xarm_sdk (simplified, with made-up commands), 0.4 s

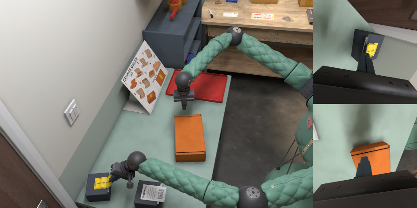R 812 -156 151, 0 0 -100, -100 -2 0, 0. L 1180 264 100, 70 6 -71, 71 5 70, 0. Base. Camera 817 922 1320, 10 -69 -72, -99 -4 -10
right.set_servo_cartesian([812.2, -155.7, 151.2, 179.8, 0.0, -88.9])
right.set_gripper_position(0)
left.set_servo_cartesian([1180.3, 264.3, 100.4, 135.3, -0.1, 94.4])
left.set_gripper_position(3)
base.move(0.0, 0.0, 0.0)

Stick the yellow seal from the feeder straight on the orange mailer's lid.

right.set_servo_cartesian([812.9, -155.7, 150.8, 179.8, 0.0, -88.9])
right.set_gripper_position(1)
left.set_servo_cartesian([1198.6, 265.6, 122.9, 135.2, -0.2, 94.4])
left.set_gripper_position(19)
base.move(0.1, 0.0, 0.0)
